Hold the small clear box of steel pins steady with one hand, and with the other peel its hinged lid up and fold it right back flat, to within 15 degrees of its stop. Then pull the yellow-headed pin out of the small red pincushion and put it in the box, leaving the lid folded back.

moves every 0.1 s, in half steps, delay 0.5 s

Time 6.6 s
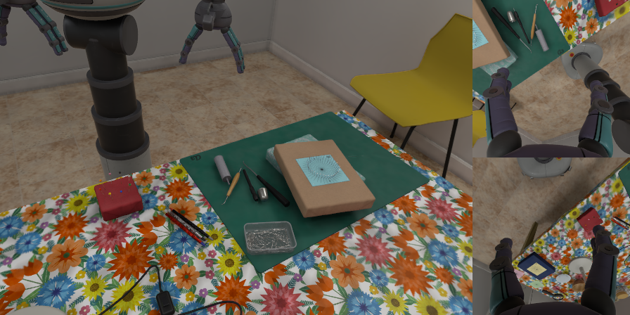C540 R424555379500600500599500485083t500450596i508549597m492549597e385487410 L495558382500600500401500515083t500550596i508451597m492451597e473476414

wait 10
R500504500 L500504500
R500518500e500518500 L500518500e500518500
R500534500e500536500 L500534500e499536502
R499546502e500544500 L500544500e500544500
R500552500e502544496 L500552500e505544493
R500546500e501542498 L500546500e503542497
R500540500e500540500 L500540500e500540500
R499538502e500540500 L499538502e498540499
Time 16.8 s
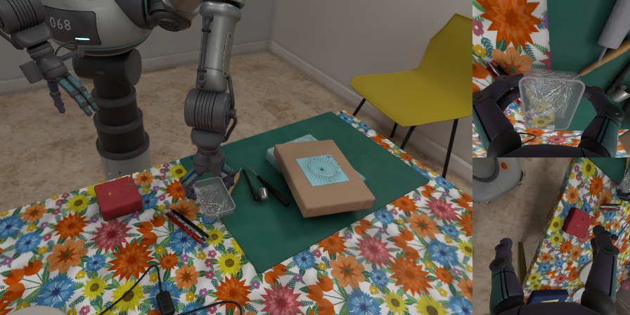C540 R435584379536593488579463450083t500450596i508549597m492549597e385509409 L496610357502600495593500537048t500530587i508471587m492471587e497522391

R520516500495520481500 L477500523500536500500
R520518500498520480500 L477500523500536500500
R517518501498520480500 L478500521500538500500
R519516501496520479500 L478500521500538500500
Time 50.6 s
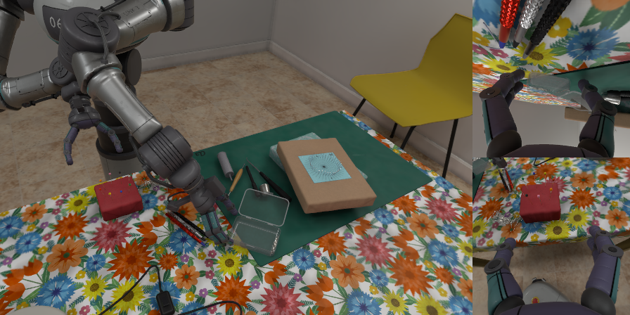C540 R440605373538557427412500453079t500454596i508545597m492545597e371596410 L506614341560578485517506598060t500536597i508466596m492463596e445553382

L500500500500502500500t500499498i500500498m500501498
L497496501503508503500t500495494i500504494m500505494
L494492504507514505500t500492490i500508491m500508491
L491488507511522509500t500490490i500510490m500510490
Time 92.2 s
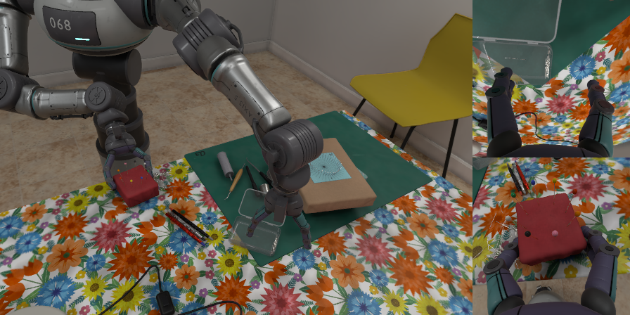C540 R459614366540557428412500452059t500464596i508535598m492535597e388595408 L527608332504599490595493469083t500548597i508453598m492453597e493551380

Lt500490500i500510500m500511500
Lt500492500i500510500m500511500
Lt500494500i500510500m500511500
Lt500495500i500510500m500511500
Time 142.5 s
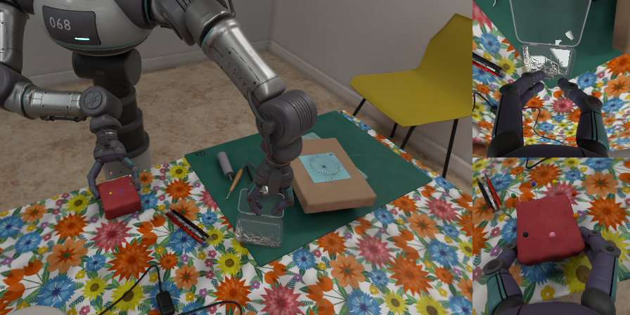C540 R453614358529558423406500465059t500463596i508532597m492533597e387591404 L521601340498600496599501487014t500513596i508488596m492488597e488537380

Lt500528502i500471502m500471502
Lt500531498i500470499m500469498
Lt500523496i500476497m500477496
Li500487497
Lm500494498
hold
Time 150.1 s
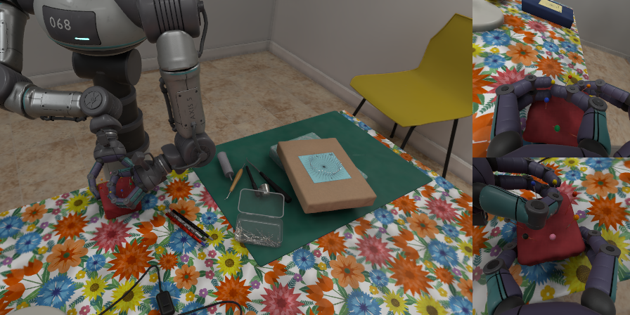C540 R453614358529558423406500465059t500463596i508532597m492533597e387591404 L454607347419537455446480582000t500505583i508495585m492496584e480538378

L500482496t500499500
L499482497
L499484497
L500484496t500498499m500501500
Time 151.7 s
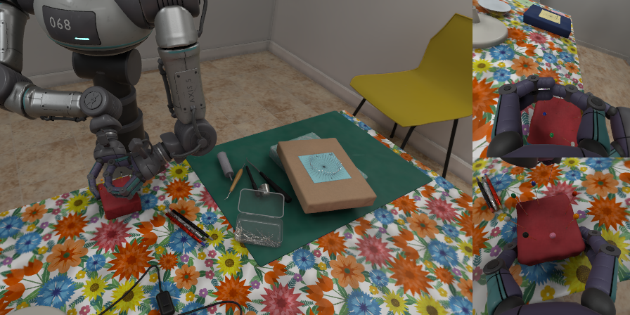C540 R454614358529558423406500465058t500463596i508532597m492533597e387591404 L455599345418537455446481582000t500505584i508498584m492497584e479531380

Rt500499500i500502500m500501500 L524486499486528481500
Rt500497500i500503500m500503500 L529486499486528481500
Rt500494500i500508500m500507500 L530488500484528480500
Rt500492500i500511500m500510500 L532490501484526480500
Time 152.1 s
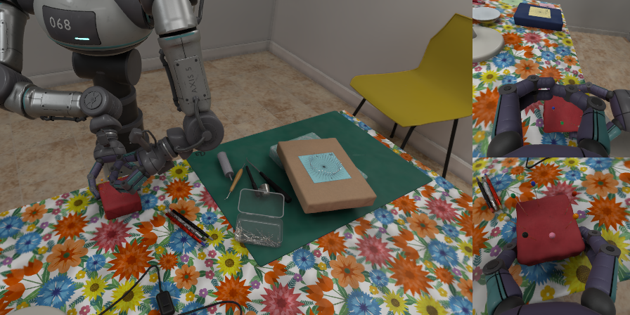C540 R454614358529558423406500465060t500462596i508533597m492534597e387591404 L458595345416544467461496592000t500505584i508498584m492497584e478528381

Rt500491500i500512500m500512500 L537494500486526481500
Ri500509500 L539496501486528481500
L543500501484528480500
L545502502485528479500
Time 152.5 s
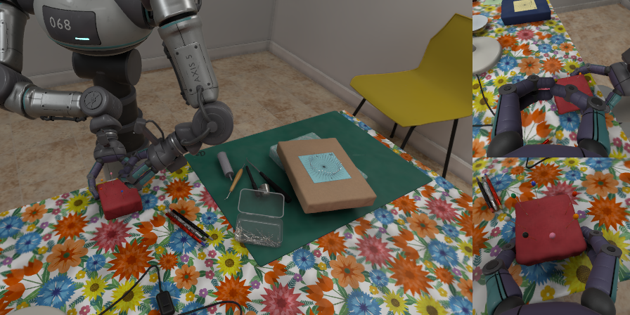C540 R454614358529558423406500465064t500460596i508535597m492536597e387591404 L464592345418553479482510598000t500505584i508498584m492497584e477526382

L545504502487528479500
L547506502486528481500
L549510501486528481500
L549512501484526480500
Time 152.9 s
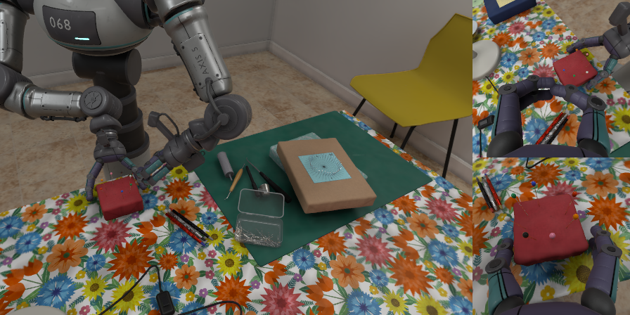C540 R454614358529558423406500465083t500450596i508549597m492549597e387591404 L473591345424565490508524597000t500505584i508498584m492497584e478527382

R498496506 L548512501484526480500
R496492509 L548514499487528479500
R494490515 L546516498487528479500
R491486520 L546518500484528480500e519510501
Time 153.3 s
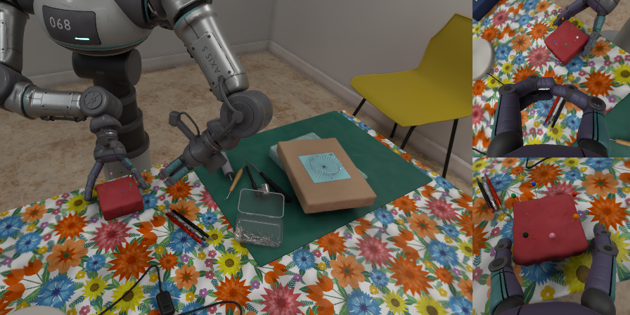C540 R453614358529558423406500465083t500450596i508550597m492549597e387591404 L482592346433574497529530591000t500505584i508498584m492497584e480529381

R489478526 L544518499484528480500
R489472530 L542516498486528481500
R489470532 L540518497486528481500
R489468532 L536518496484526480500
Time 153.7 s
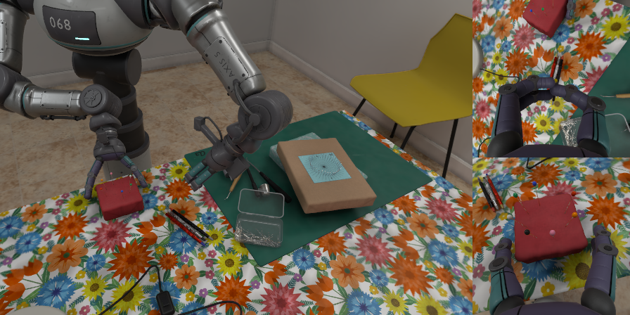C540 R453613359529558423406500465083t500450596i508550597m492549597e387591404 L493595346444583501552533579000t500505584i508498584m492497584e483532380

R491470527 L535516495484526480500
R491474522e497502503 L532516496487528479500
R494482515 L528516495487528479500
R496488509 L525516493484528480500
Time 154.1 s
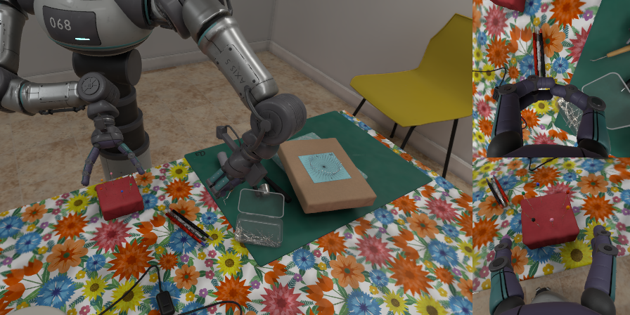C540 R451609364529558423406500465083t500450596i508550597m492549597e384591404 L503599345458591502572532562000t500505584i508498584m492497584e487535380

L522514494484528480500
L519512495484528480500
L516512494486526481500
L514510493486526481500
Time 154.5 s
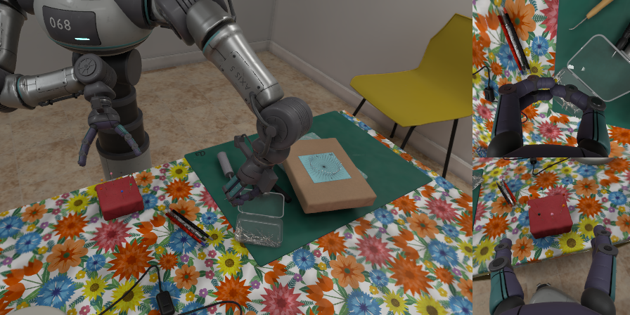C540 R449602370529558423406500465083t500450596i508550597m492549597e383591404 L511603344472596499587526542000t500505584i508498584m492497584e488537380

L511508494484528480500
L509506495486526481500
L505504498492516488500
hold
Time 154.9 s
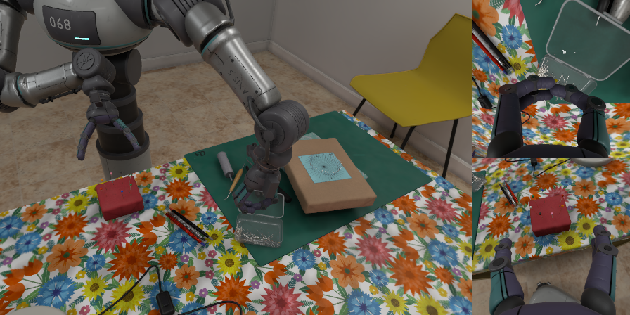C540 R448601371529558423406500465083t500450596i508550597m492549597e383591404 L516607343486599493597515520000t500505584i508498584m492497584e487537380

hold
hold
L502508501
L504518500
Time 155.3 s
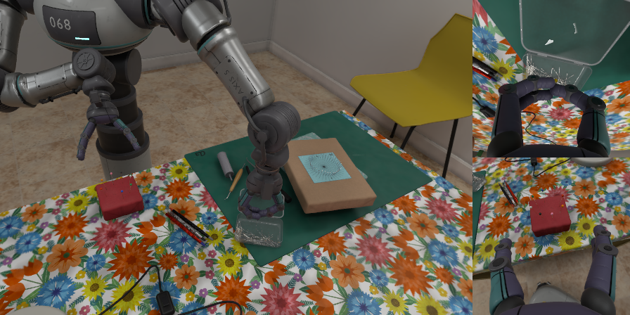C540 R448601371529558423406500465083t500450596i508550597m492549597e383591404 L519609341498599484600502499000t500505584i508498584m492497584e485536380

L503522499
L500520500
L499518502
L500516500
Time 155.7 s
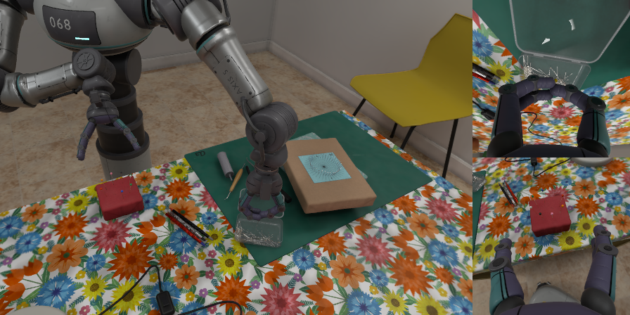C540 R448601371529558423406500465083t500450596i508550597m492549597e383591404 L519609341499598483600500497000t500505584i508498584m492497584e485535380

L500514500
L500510500
hold
hold
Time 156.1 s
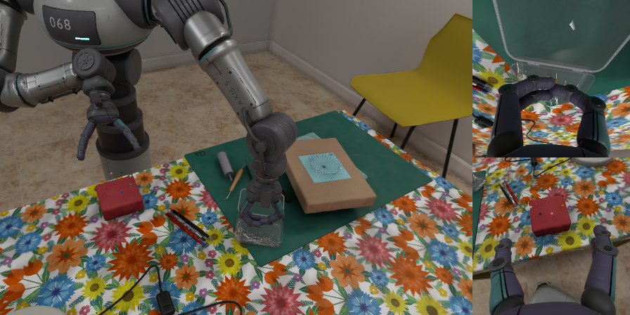C540 R448601371529558423406500465083t500450596i508550597m492549597e383591404 L520614341499599483600500497000t500505584i508498584m492497584e486539379

hold
Lt500499499i500501500
Lt500502499i500497500m500497500
Lt500505500i500493501m500493501
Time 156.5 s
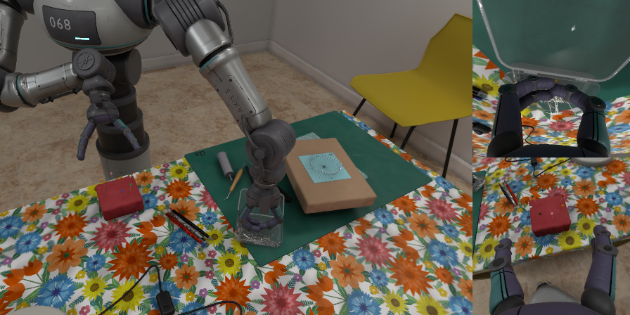C540 R448601371529558423406500465083t500450596i508550597m492549597e383591404 L520617341499598483600500497000t500505584i508498584m492497584e487541379

Lt500506500i500492500m500492501
Lt500505501
hold
hold
hold
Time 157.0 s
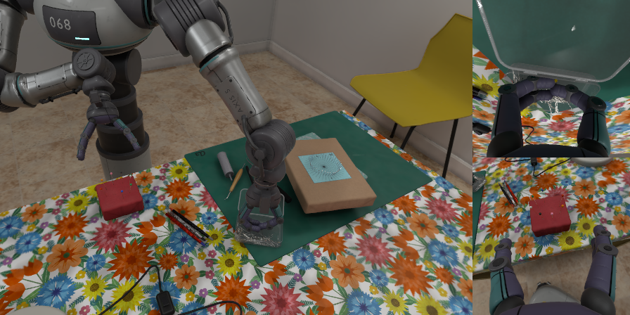C540 R448601371529558423406500465083t500450596i508550597m492549597e383591404 L520617341499598483600500497000t500505583i508497584m492497584e487541379

hold
hold
L500492500
L500484500
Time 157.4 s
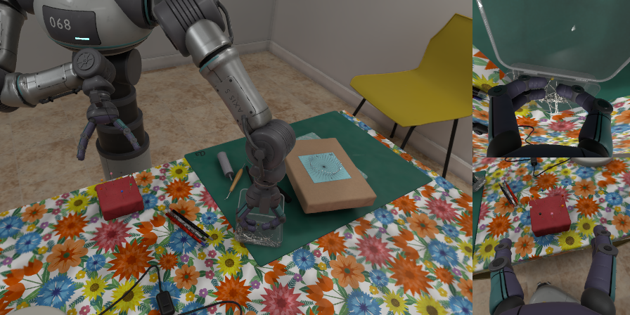C540 R448601371529558423406500465083t500450596i508550597m492549597e383591404 L520617341499598483600500497010t500511584i508490584m492490585e487541379

L500476500
L499468502
L498458506e496464509
L495452507t500501500i500499501m500499500
L490450513t500505500i500495501m500495500
L485450520t500508500i500492500m500492500
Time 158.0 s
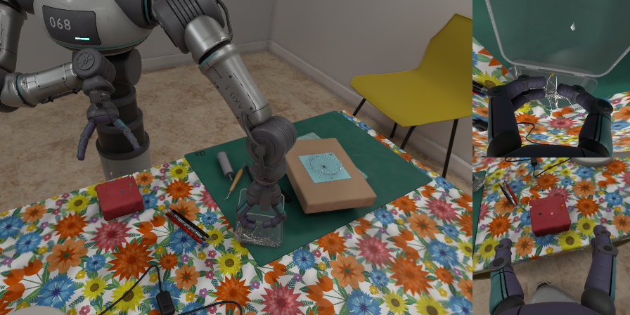C540 R448601371529558423406500465083t500450596i508550597m492549597e383591404 L520614341499598483600500497010t500511584i508490584m492489585e487540379

L483456521t500511500i500489500m500489500
L483466521t500512501i500488500m500488500
L490480513t500510500i500490500m500490500
Lt500507500i500493500
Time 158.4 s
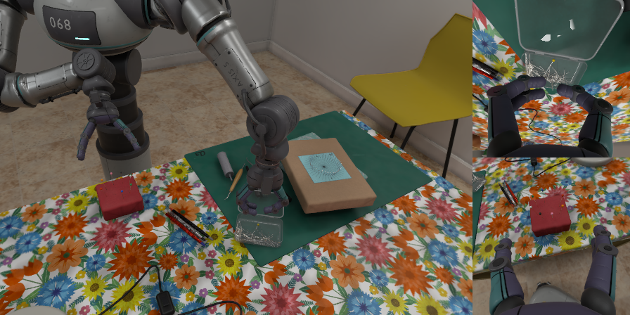C540 R448601371529558423406500465083t500450596i508550597m492549597e383591404 L519605342499598483600500497011t500511584i508489585m492489585e485533381

hold
hold
hold
hold
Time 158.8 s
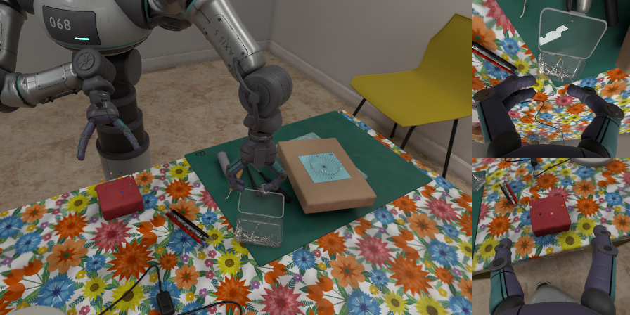C540 R448601371529558423406500465083t500450596i508550597m492549597e383591404 L515597347499598483600500497034t500523585i508478585m492478585e481524384

hold
hold
hold
hold
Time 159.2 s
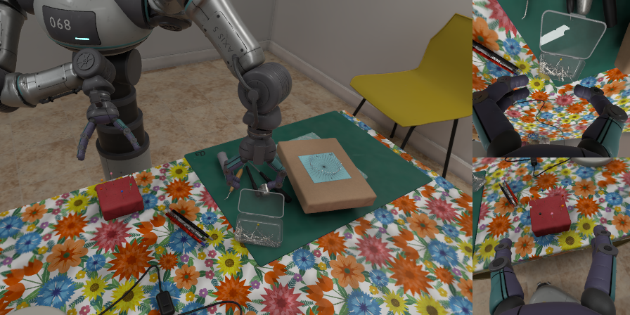C540 R448601371529558423406500465083t500450596i508550597m492549597e383591404 L515596347499598483600500497044t500528584i508473585m492473585e480523384

hold
hold
hold
hold
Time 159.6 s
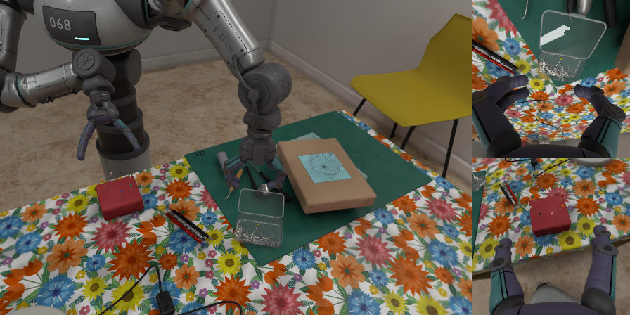C540 R448601371529558423406500465083t500450596i508550597m492549597e383591404 L515597347499598483600500497044t500528585i508473585m492473585e480523384

hold
hold
hold
hold
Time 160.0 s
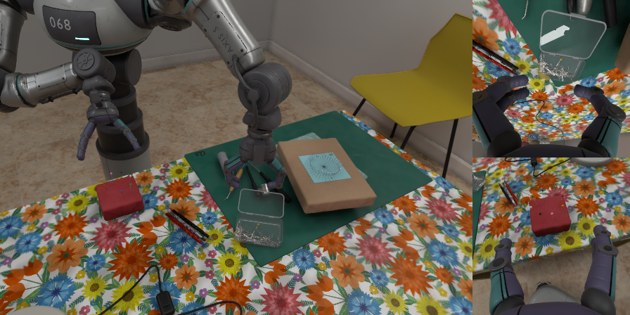C540 R448601371529558423406500465083t500450596i508550597m492549597e383591404 L515597347499598483600500497044t500528585i508473585m492473585e480523384

done
